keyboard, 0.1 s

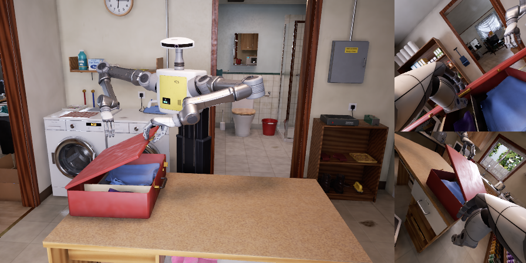R -537 540 1878, 5 99 -13, 36 -14 -92, 44, tips 14 21 134, 25 81 135, 6 81 135, -11 82 132. L -219 434 1447, -49 87 2, 87 49 -4, 22, tips 15 -32 134, 25 -70 136, 6 -70 135, -12 -70 132. Base. Camera 729, 0 27 96, 100 -1 0

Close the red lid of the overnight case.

L> d2 f6 j1 x1
